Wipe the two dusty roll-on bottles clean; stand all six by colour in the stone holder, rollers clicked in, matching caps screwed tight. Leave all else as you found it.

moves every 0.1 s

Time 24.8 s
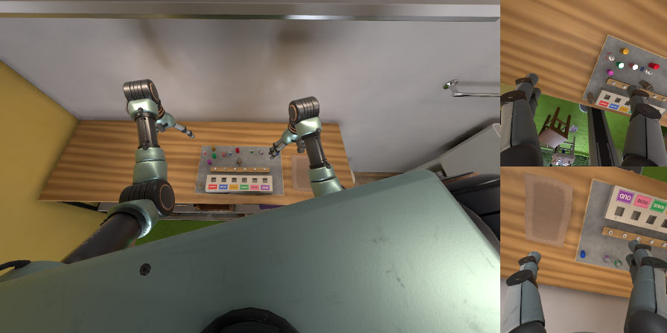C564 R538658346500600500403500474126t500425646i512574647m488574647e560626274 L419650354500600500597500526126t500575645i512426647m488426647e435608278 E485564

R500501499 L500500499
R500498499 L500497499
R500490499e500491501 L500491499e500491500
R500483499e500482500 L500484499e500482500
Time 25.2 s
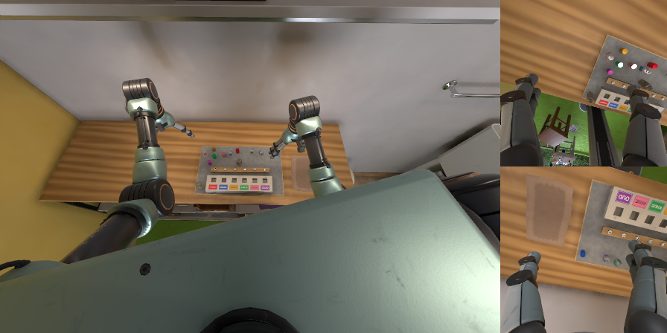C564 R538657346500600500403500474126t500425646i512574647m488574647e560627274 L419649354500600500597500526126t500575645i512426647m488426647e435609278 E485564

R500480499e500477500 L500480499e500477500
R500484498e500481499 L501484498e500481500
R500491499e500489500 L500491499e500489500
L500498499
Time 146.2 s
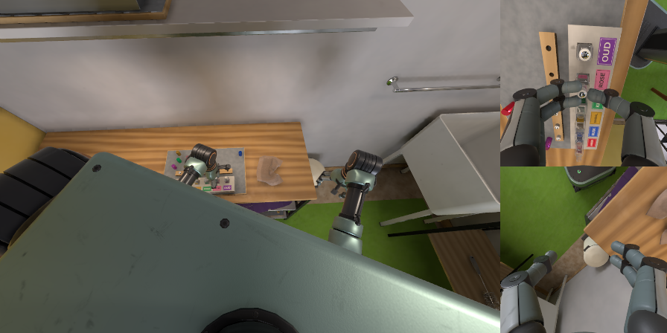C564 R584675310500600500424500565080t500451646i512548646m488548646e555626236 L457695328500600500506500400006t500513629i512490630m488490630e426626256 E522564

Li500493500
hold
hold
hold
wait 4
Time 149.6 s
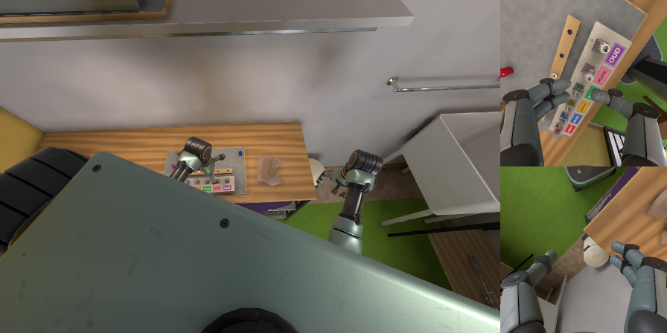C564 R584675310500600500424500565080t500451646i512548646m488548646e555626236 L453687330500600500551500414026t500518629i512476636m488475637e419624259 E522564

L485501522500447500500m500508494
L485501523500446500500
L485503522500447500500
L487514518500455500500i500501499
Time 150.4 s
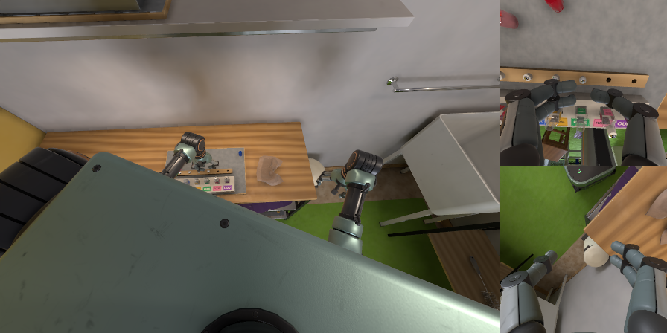C564 R584675310500600500424500565080t500451646i512548646m488548646e555626236 L444700344500600500600500506018t500518629i512483631m488483631e419623271 E522564

L500510499
hold
L500501499500500500500
hold
hold
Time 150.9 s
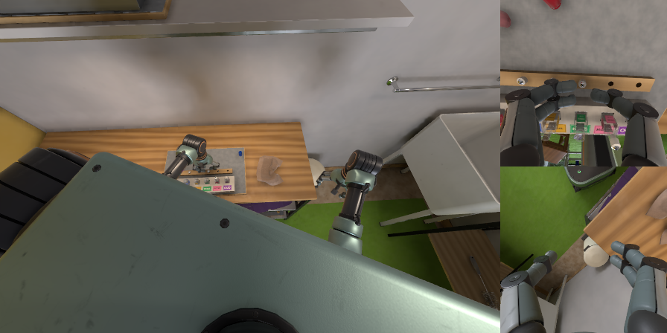C564 R584675310500600500424500565080t500451646i512548646m488548646e555626236 L444703344500600500600500506018t500518629i512483631m488483631e420624271 E522564

hold
hold
L500507499
L500513499
L500515499
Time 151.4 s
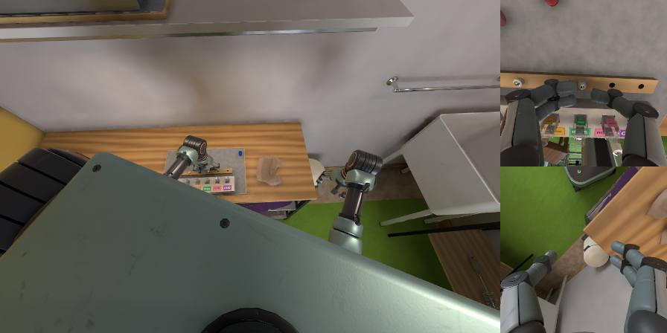C564 R584675310500600500424500565080t500451646i512548646m488548646e555626236 L444705344500600500600500506018t500518629i512483631m488483631e421624271 E522564

L500514500
L500511500
L500508499
hold
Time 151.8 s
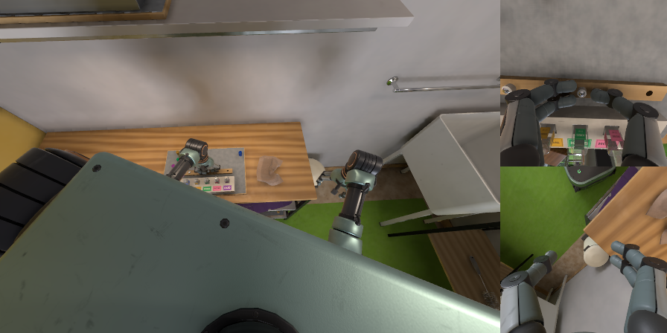C564 R584675310500600500424500565080t500451646i512548646m488548646e555626236 L444710344500600500600500505018t500518629i512483631m488483631e423624272 E522564

L500502499
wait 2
Lt500497500i500504500m500504500
Lt500496500i500505500m500505500
Lt500496500i500505500m500505500
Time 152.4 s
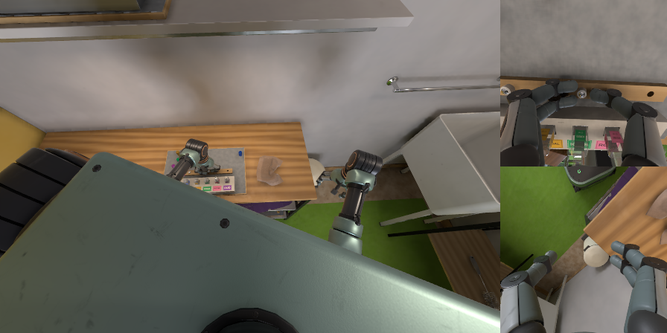C564 R584675310500600500424500565080t500451646i512548646m488548646e555626236 L444710344500600500600500505016t500517629i512484631m488484631e423624272 E522564

Lt500496500i500505500m500505500
Li500505500m500505500
Lt500497500i500505500m500505500
Lt500497500i500505500m500505500
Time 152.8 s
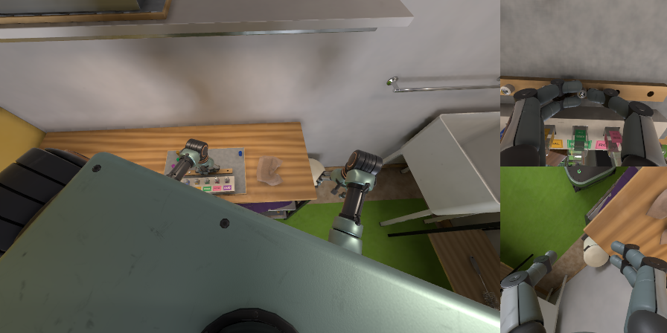C564 R584675310500600500424500565080t500451646i512548646m488548646e555626236 L444710344500600500600500505006t500513629i512490631m488489631e423624272 E522564

Lt500501500i500505500m500502500
Lt500500499i500501499m500501499
Lt500498498i500501498m500502498
Li500500499m500501499
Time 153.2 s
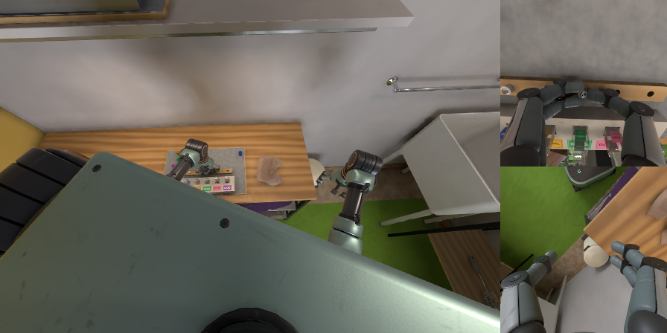C564 R584675310500600500424500565080t500451646i512548646m488548646e555626236 L444710344500600500600500506004t500513629i512493630m488491630e423624272 E522564

Lt500497499i500501499m500502499
hold
hold
L500493500
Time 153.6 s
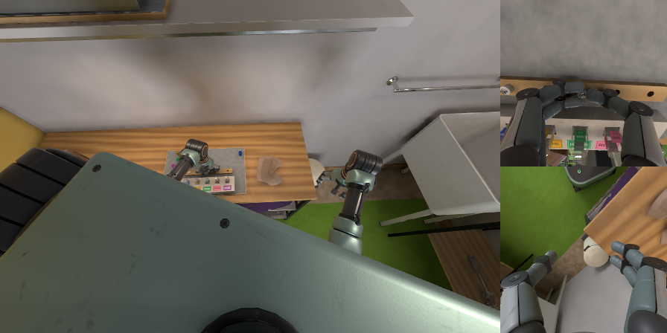C564 R584675310500600500424500565080t500451646i512548646m488548646e555626236 L444710344500600500600500506003t500512629i512492630m488491630e423624272 E522564

L500485499500502500500
L499475499500512500500
L499469499500525500500
L500467498500539500500
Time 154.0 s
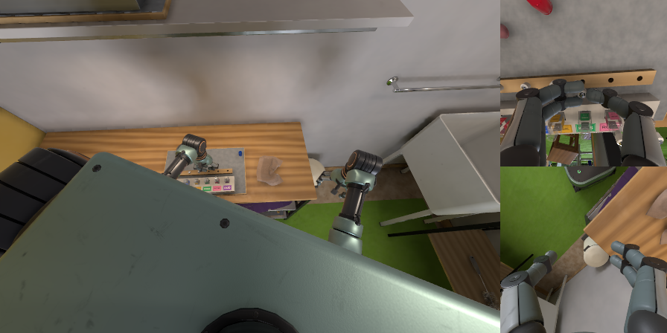C564 R584675310500600500424500565080t500451646i512548646m488548646e555626236 L444700344500600500599500488003t500512629i512492630m488492630e419623271 E522564

L500470495500550500500
L500479489500554500500
L501485480500555500500
L501492470500555500500
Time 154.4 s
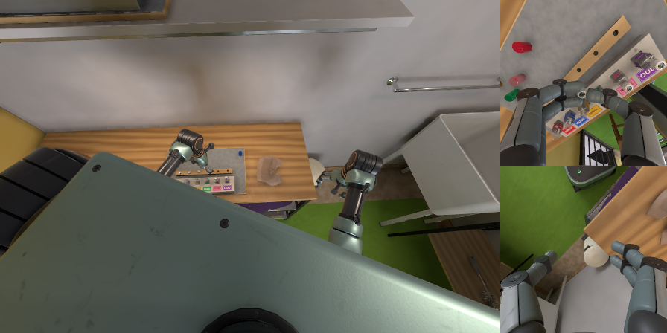C564 R584675310500600500424500565080t500451646i512548646m488548646e555626236 L444690339500600500563500422003t500512629i512492630m488492630e413621267 E522564

L500499465500553500500
L500508471500540500500
L500515482500525500500
L501516492500511500500
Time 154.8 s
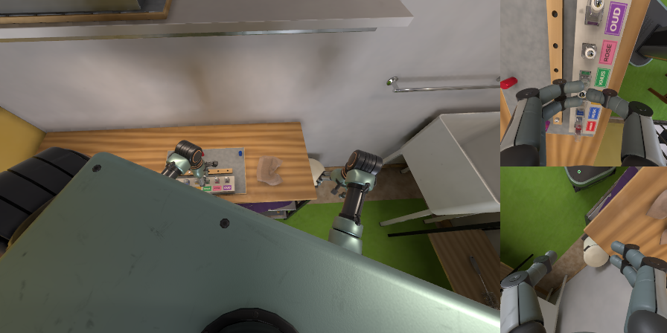C564 R584675310500600500424500565080t500451646i512548646m488548646e555626237 L445692328500600500509500400003t500512629i512492630m488492630e411620258 E522564

L500513497
L500508499
L500503500500500500500
L500501500
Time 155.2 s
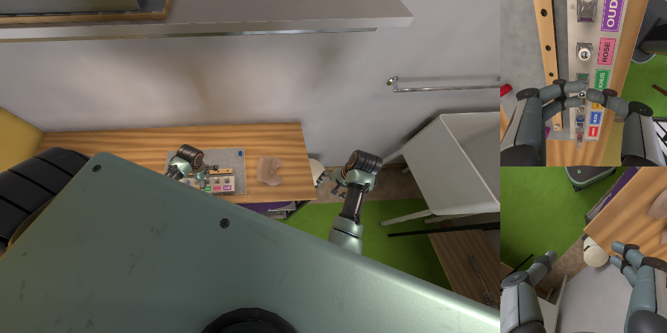C564 R584675310500600500424500565080t500451646i512548646m488548646e555626236 L444695327500600500506500400003t500512629i512492630m488492630e412621256 E522564

hold
hold
Lt500500499i500499500m500499500
Lt500504500i500494500m500495500
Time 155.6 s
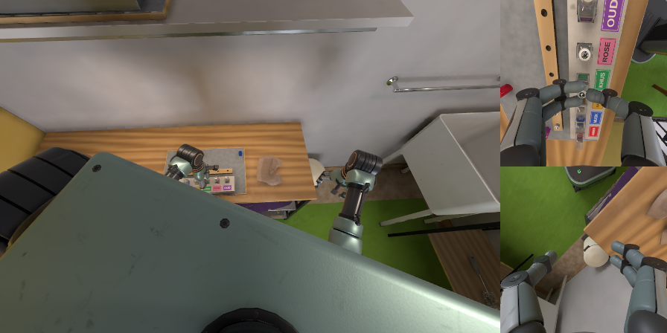C564 R584675310500600500424500565080t500451646i512548646m488548646e555626236 L444695327500600500505500400003t500512629i512492630m488491630e412621257 E522564

Lt500506501i500491501m500492501
Lt500506501i500491501m500492501
Li500495500m500495500
Li500498500
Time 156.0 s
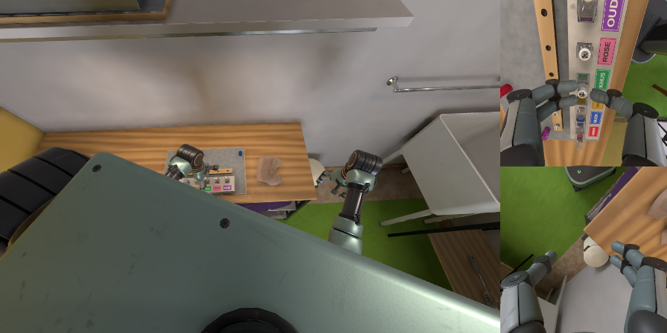C564 R584675310500600500424500565080t500451646i512548646m488548646e555626236 L444695327500600500506500400017t500518630i512483631m488484631e412621257 E522564

hold
hold
L500500499
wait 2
L500500499
L500496499
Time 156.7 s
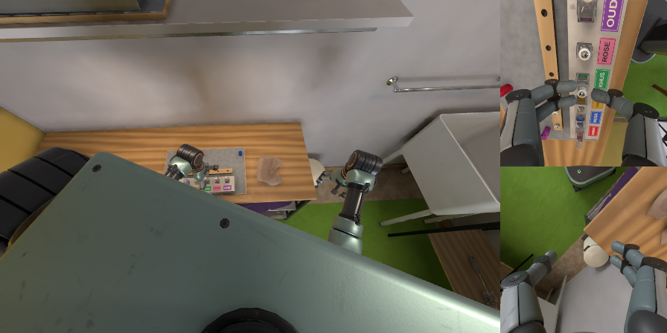C564 R584675310500600500424500565080t500451646i512548646m488548646e555626236 L444695327500600500506500400018t500519630i512483631m488483630e412621256 E522564

L500492498
L500494492
L501498487
L501503489
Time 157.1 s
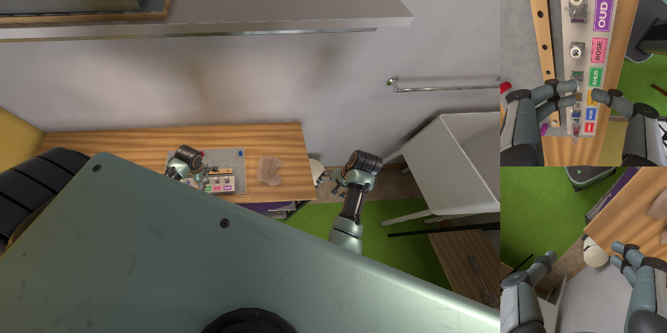C564 R584675310500600500424500565080t500451646i512548646m488548646e555626236 L445693324500600500506500400018t500519630i512483631m488483630e410620254 E522564

L501505495
L500507499
L499508501
L499510500
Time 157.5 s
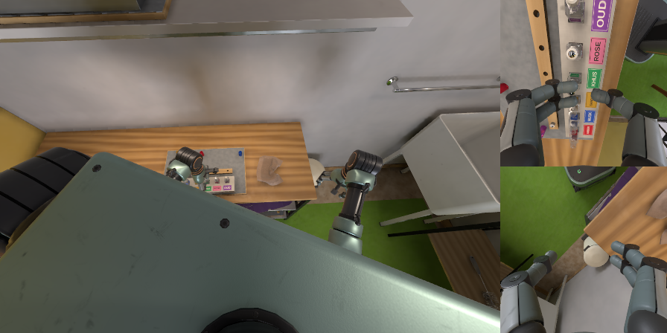C564 R584675310500600500424500565080t500451646i512548646m488548646e555626236 L445695324500600501505501400017t500519630i512485629m488485628e411620254 E522564

L499513499m500498502
L498516498m500497504
L498517497i500496504
L498517496i500494506m500494508
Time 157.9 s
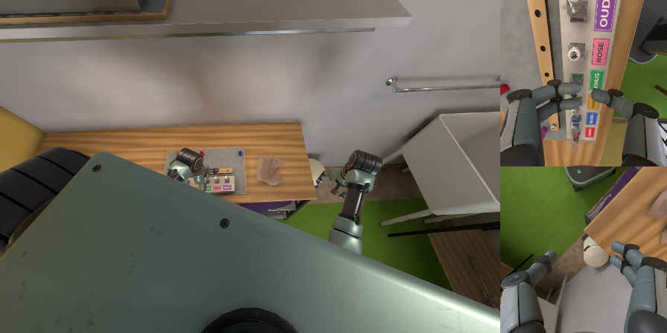C564 R584675310500600500424499565080t500451646i512548646m488548646e554626237 L445696326500600503505503400014t500519630i512487625m488488624e412621254 E522564

Li500493507m500492509
Li500492509m500490511
Li500491510m500489512
Li500490511m500488513
Li500489511m500487513
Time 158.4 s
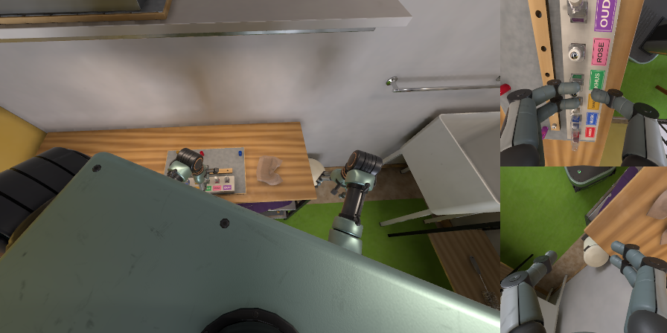C564 R584675310500600500424499565080t500451646i512548646m488548646e554626237 L445696326500600503505503400014t500518630i512487627m488488626e411621254 E522564

L498515496i500488511m500486513
L498505496i500487510m500485513
L497493498496497500500i500487510m500484513
L494485505497485500500m500485510
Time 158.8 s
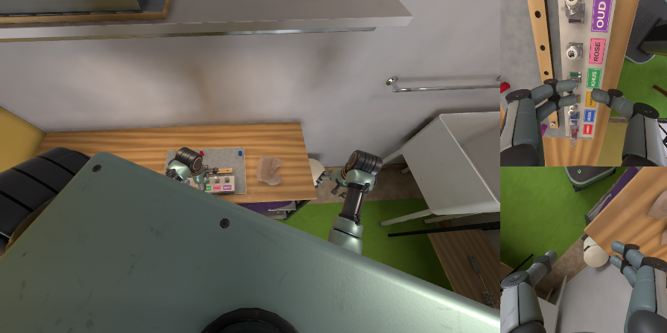C564 R584675310500600500424500565080t500451646i512548646m488548646e555626237 L444693324500600501507501400022t500518630i512479635m488481635e410620254 E522564

L490479513498471500500i500494503m500490505
L488484518499459500500i500505496m500505495
L486494521500450500500i500509493m500511491
L485500522500446500500
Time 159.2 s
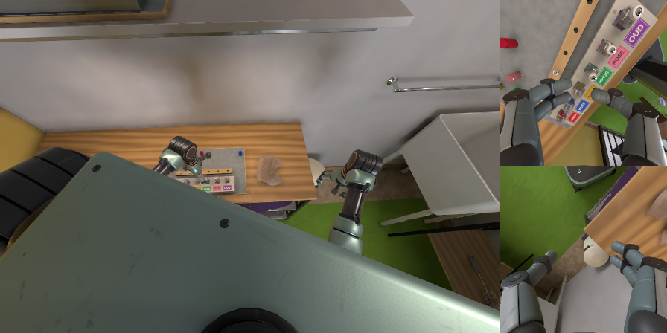C564 R584675310500600500424500565080t500451646i512548646m488548646e555626236 L440687331500600500559500420024t500519630i512478635m488477635e404617261 E522564

L485501522500447500500i500505496m500506495
L485503523500447500500
L486507521500449500500
L489521515500462500500
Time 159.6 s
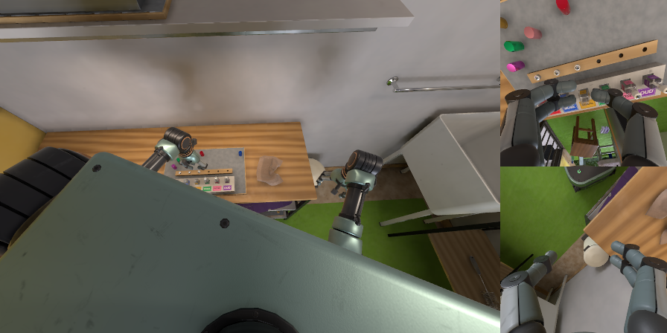C564 R584675310500600500424500565080t500451646i512548646m488548646e555626236 L433688341500600499599500484019t500518630i512483631m488483631e402615269 E522564

L494535508501477500500
L498537503501489500500
L500529500
L500515499
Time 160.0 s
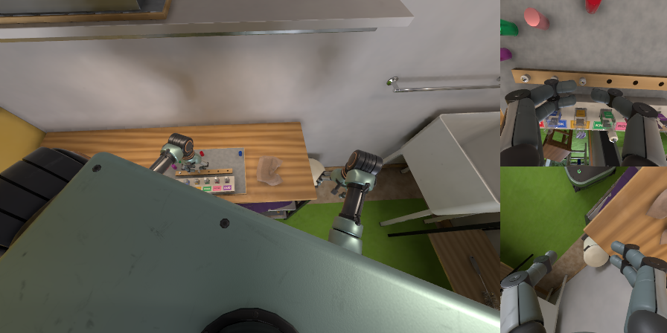C564 R584675310500600500424500565080t500451646i512548646m488548646e555626236 L432701343500600500600500506019t500518630i512483631m488483631e409619271 E522564

hold
L500501499
hold
hold
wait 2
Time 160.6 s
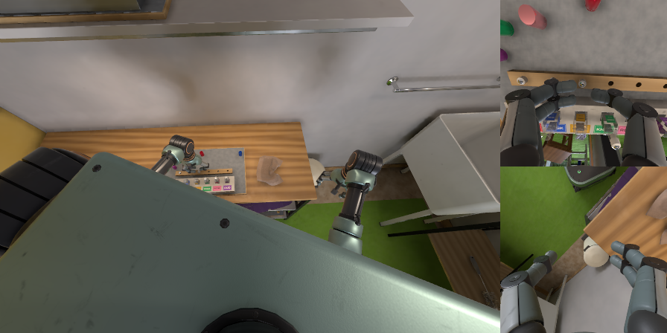C564 R584675310500600500424500565080t500451646i512548646m488548646e555626236 L432703343500600500600500506019t500518630i512483631m488483631e409619271 E522564

L500507499
L500514499
L500515500
L500513500
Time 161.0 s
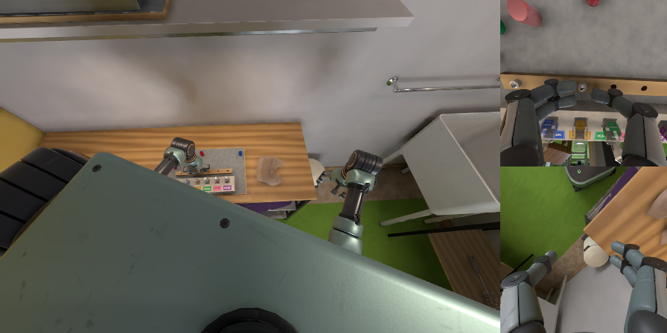C564 R584675310500600500424500565080t500451646i512548646m488548646e555626236 L432707343500600500600500506019t500518630i512483631m488483631e412620272 E522564

L500511499
L500508499
L500504500
hold
